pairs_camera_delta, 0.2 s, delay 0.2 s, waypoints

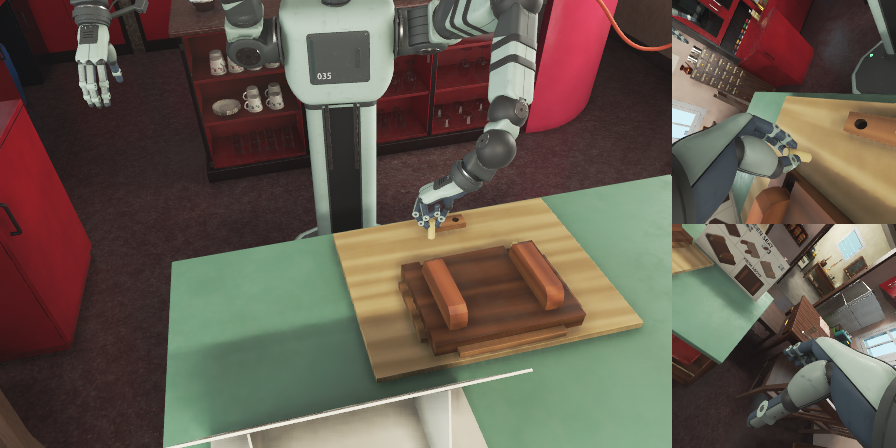R -432 -260 1006, 5 75 66, 2 66 -75, 81, tips 13 -10 103, 18 89 104, 3 90 105, -11 90 102. L 196 -4 1054, 3 82 57, 98 9 -18, 6, tips 13 -30 104, 20 -49 105, 5 -50 105, -8 -35 48. Base. Camera 798, -5 -75 -65

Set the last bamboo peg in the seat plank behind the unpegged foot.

R: position x=+0 y=-1 z=+1 rotation rx=-0.1 ry=+0.0 rz=+0.0 | L: position x=-17 y=+26 z=-28 rotation rx=+0.4 ry=-0.1 rz=+0.0 grip=-6 thumb thumb_x=+2 thumb_y=-12 thumb_z=-4 index index_x=-2 index_y=+6 index_z=-2 middle middle_x=+0 middle_y=+7 middle_z=-3 ring ring_x=+0 ring_y=-1 ring_z=-1 | base forward=+0 left=+0 turn_left=+0.0
